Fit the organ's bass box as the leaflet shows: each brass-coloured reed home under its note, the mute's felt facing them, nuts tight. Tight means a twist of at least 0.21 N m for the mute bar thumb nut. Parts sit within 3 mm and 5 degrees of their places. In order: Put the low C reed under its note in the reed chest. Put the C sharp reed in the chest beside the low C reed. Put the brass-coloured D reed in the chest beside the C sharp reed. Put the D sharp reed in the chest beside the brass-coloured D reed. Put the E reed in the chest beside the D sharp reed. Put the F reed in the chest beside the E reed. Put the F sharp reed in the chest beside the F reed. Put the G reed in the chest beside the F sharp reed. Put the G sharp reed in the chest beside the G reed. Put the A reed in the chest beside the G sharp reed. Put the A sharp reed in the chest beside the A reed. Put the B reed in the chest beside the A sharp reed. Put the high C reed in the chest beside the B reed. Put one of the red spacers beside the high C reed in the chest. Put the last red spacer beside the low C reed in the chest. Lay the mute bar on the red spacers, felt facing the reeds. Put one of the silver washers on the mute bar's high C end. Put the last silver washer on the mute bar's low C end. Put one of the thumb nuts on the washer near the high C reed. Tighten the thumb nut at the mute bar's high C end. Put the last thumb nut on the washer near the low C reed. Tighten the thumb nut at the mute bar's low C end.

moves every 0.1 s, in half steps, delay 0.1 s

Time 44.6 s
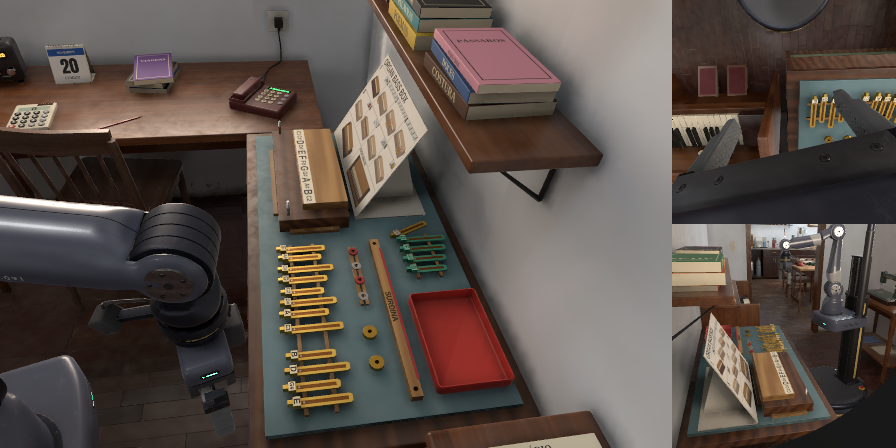C543 R468633316501600501459500591110e386553309

hold
B501502499
B502508497
B504517495
B506525492
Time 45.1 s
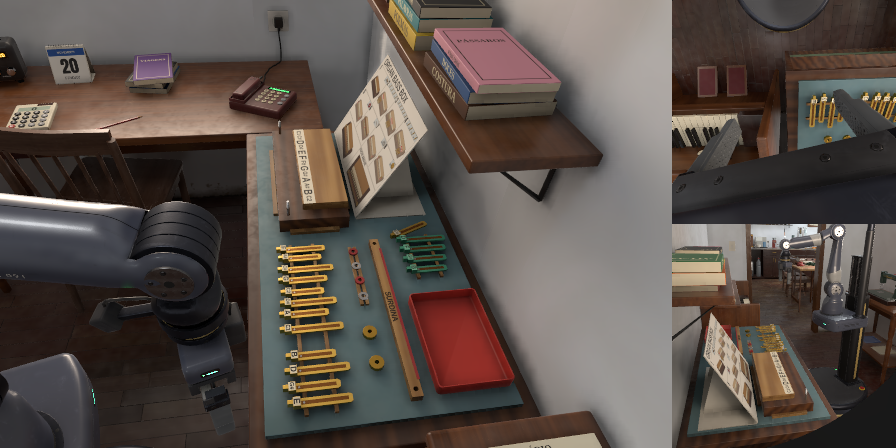C543 R467633320501600501460499592110e386553313

B508533489
B509539487
B511546485
B513552483
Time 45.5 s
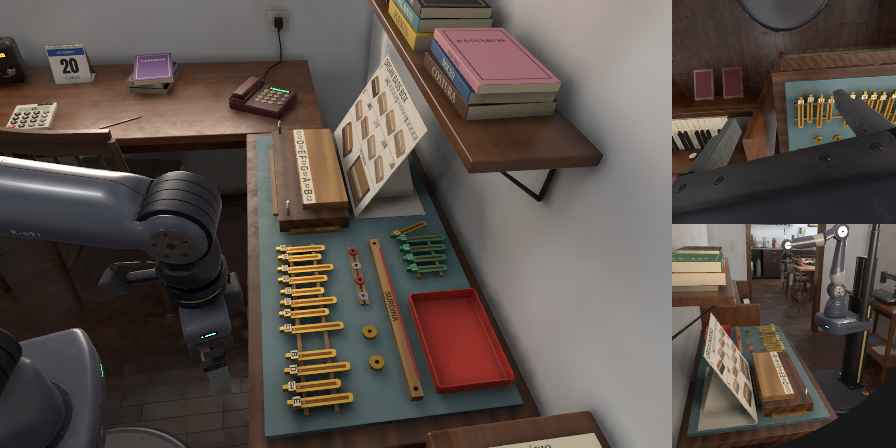C543 R465633332501600501464499593110e383553330

B514556482
R500500500 B515560480
B516564479
B517567478
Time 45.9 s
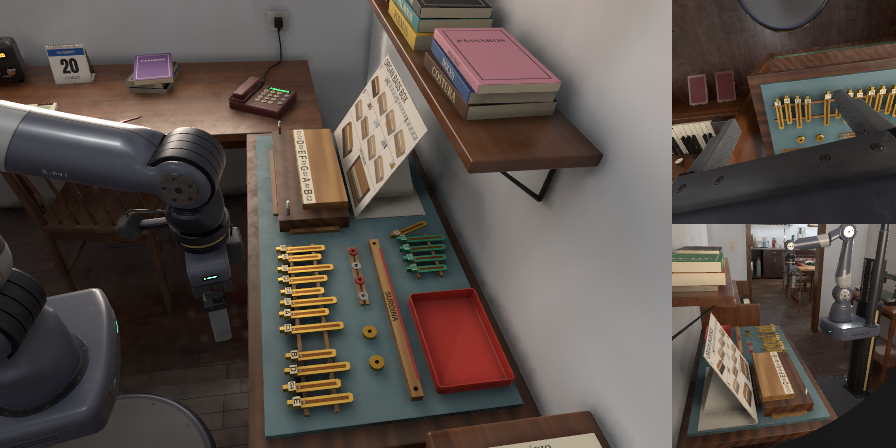C543 R462633353501600501469500595110e380553355

B517567478
B516566478
B516565478
B516563479
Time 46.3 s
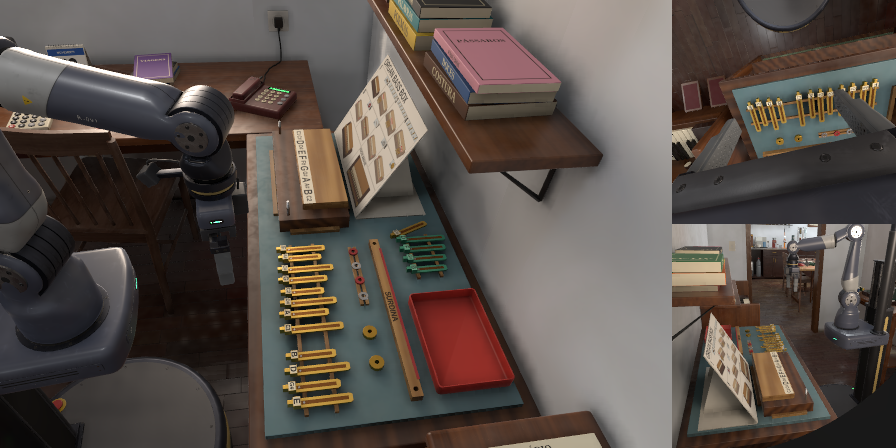C543 R461633377501600500476500597110e379553385

B516561480
B515558481
B513553483
B511547485
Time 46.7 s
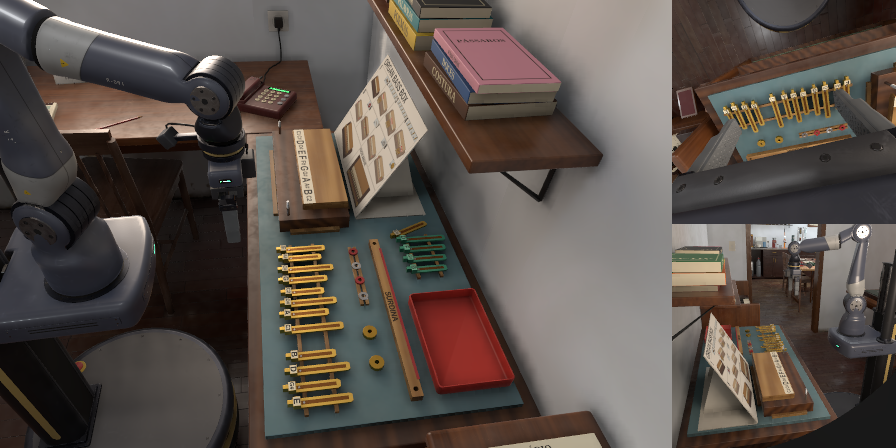C543 R461633398501600500482500598110e380553410

B510540486
B508534488
B506527491
B504519494
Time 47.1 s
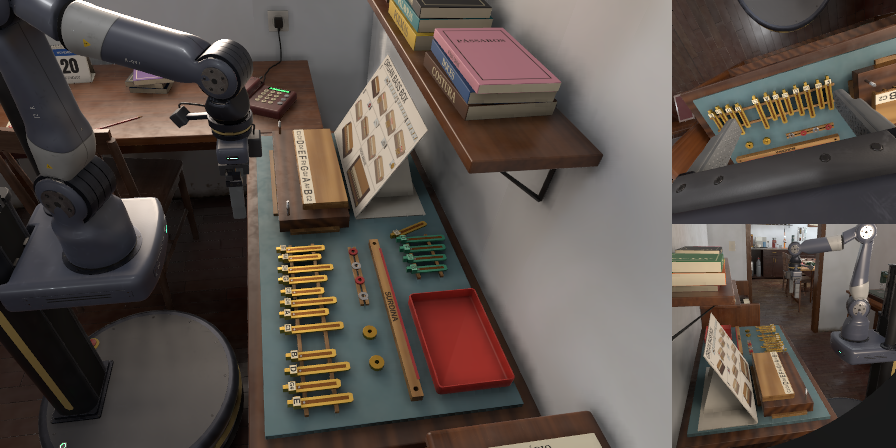C543 R461633410501600500485500599110e381553425

B503510497
hold
hold
hold
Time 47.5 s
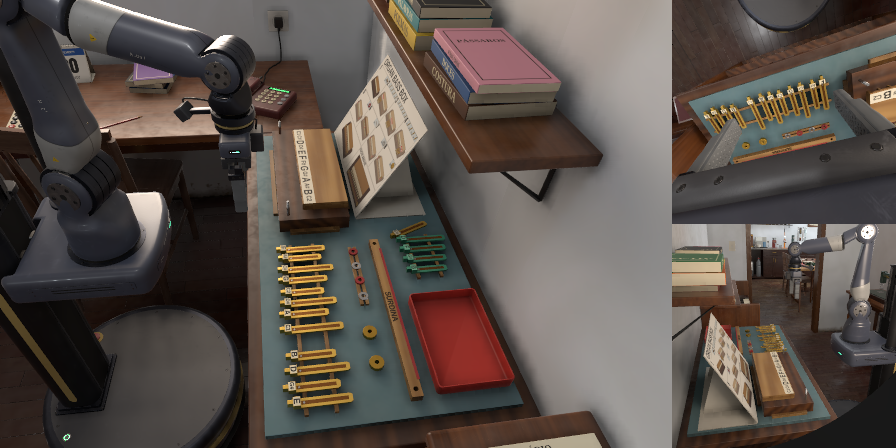C543 R462633412501600500486500599110e381553428

hold
R504520489500500500460
R512542477500500500460
R520562465500500500460
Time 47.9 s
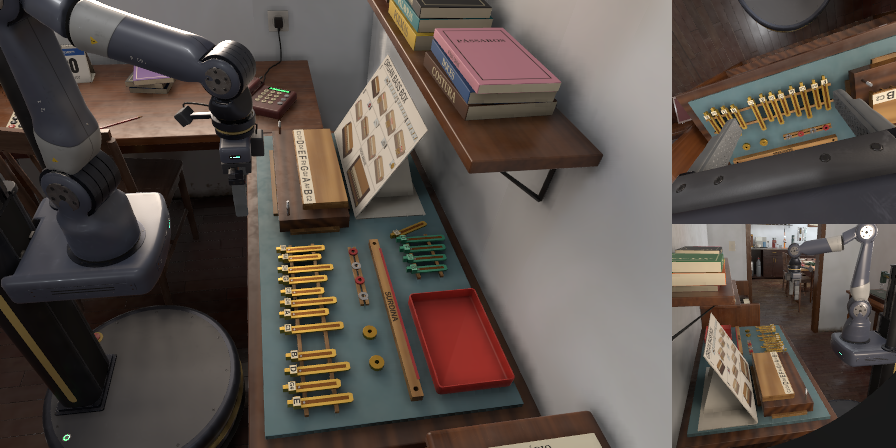C543 R463637410501600500486500599100e384554427

R523576457500500500460
R523586453500500500460
R525588452500498500460
R523586453500498500460
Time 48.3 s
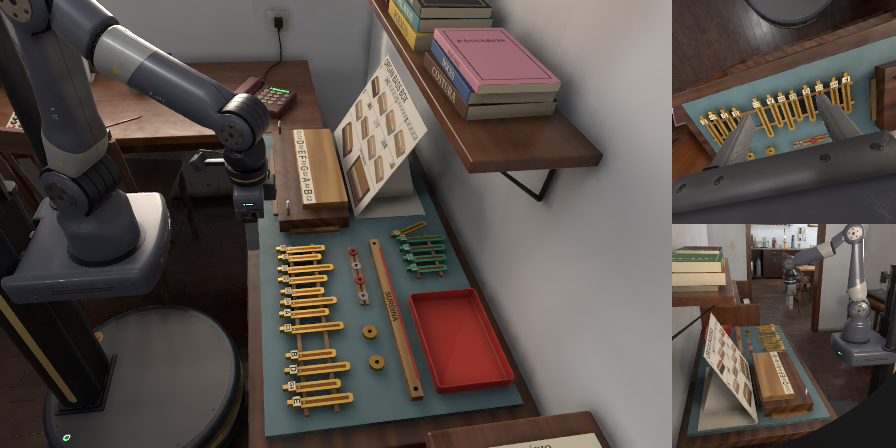C543 R469656400500600501485499599064e399556422

R523586453498500501468
R525586452
R525588452
R524586455
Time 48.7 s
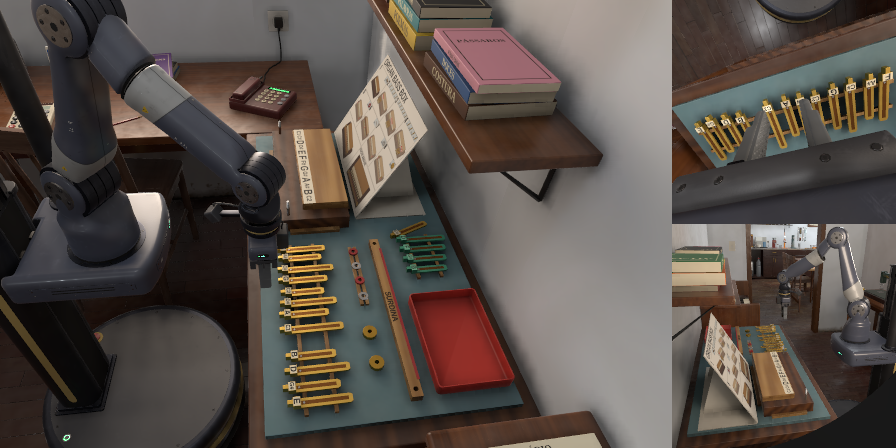C543 R474675389499600500485500599032e415563413

R523578457
R516558467
R510538478
R504518489
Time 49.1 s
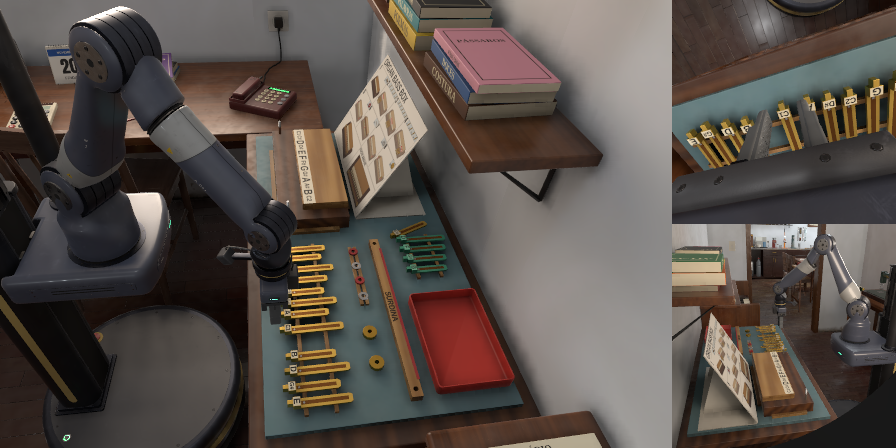C543 R478689382499600500485500599032e425570406

hold
R500498500
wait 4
R498498501
hold
hold
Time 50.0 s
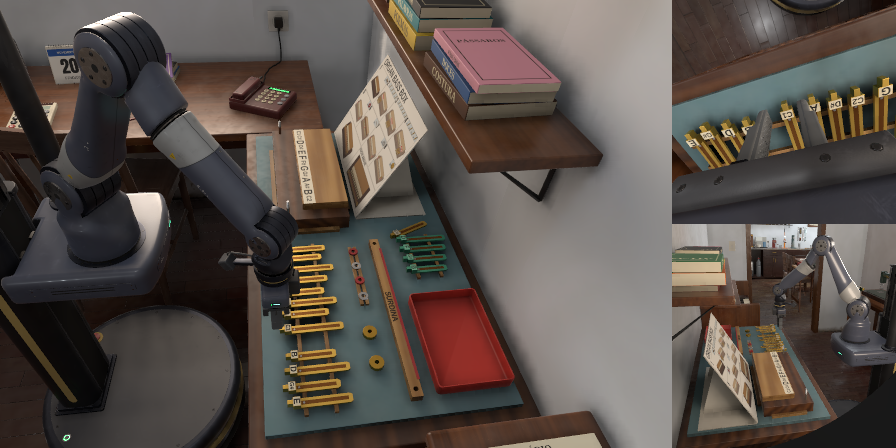C543 R478689381500600500485500599032e425570406

R497516499500498500485
R499532498
R499540498
R499538498
R497530499
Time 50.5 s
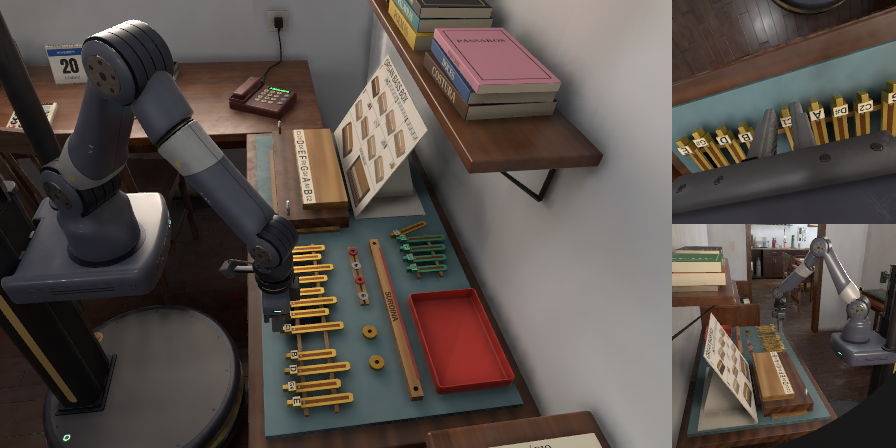C543 R478696381499600500485500599017e430574404

R500518500
R503508501
R504504500
R504500500
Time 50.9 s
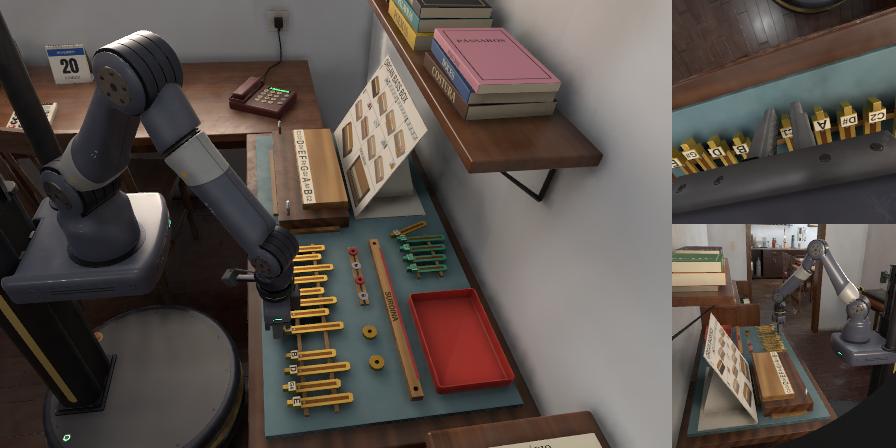C543 R479700381500600500485500599017e432576403

hold
hold
R498500501501500497483
hold
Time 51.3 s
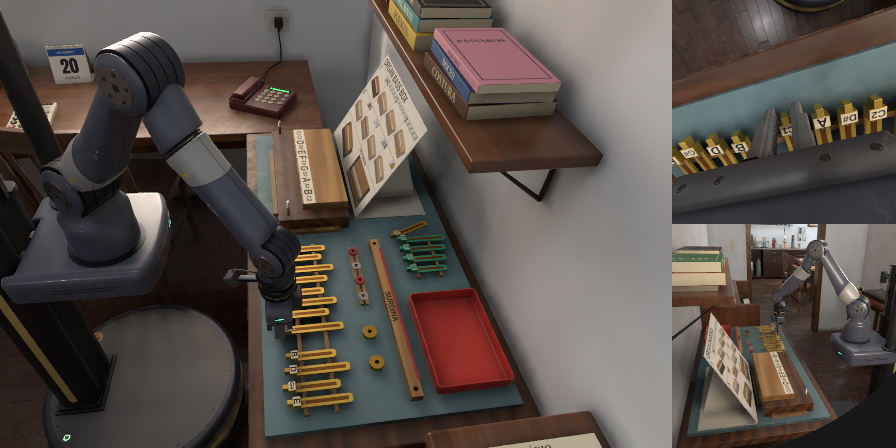C543 R479700381500600500485500599017e432576403

R498498501500500500500
hold
hold
hold
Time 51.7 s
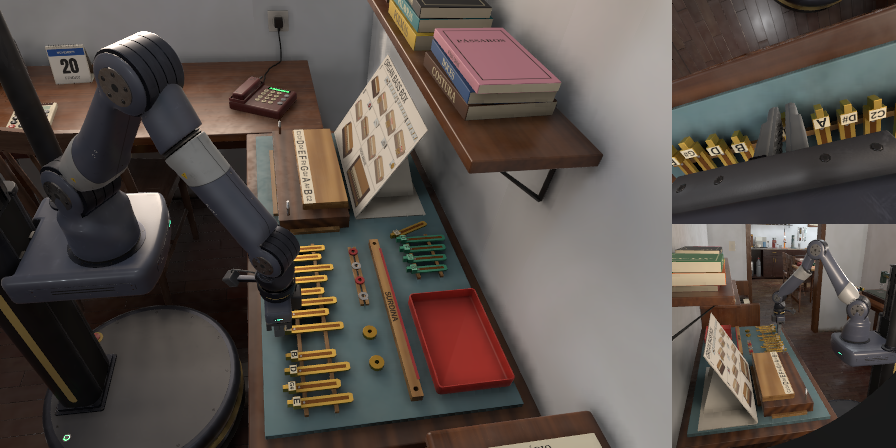C543 R479700381500600500485500599007e432575403

R500476500
R499448503
R496422517
R495412533
R491420560
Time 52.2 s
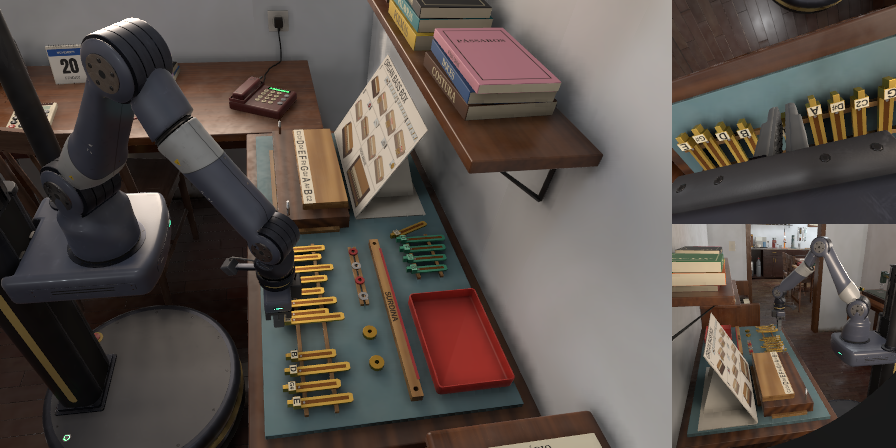C543 R479688384500600500484500599007e423568409

R486444583
R486466598
R486484602
R485494605
